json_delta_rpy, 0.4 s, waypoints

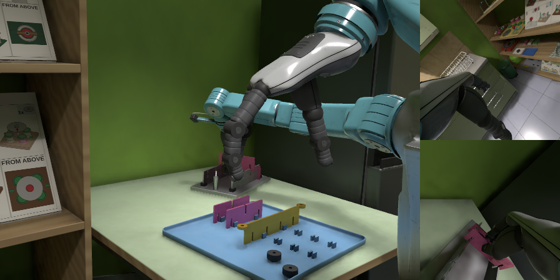R 141 -850 86, -9 -2 -100, -81 -58 9, 0, tips 15 38 123, 21 52 125, 4 53 124. L 542 6 294, 0 0 -100, -100 0 0, 96, tips 15 12 123, 21 -106 124, 4 -106 125. Base. Camera 809 391 400, -42 -89 -18, -91 42 3

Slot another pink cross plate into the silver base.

{"right": {"position": {"x": -0.2, "y": 0.3, "z": -10.0}, "rotation": {"roll": 0.0, "pitch": -0.1, "yaw": 0.0}, "thumb": {"thumb_x": 0.8, "thumb_y": 10.9, "thumb_z": -3.9}, "index": {"index_x": -0.6, "index_y": -7.9, "index_z": -3.2}, "middle": {"middle_x": -0.3, "middle_y": -4.6, "middle_z": -2.4}}, "left": {"position": {"x": 0.1, "y": 0.2, "z": 0.6}, "rotation": {"roll": -0.2, "pitch": -0.2, "yaw": 0.0}}}
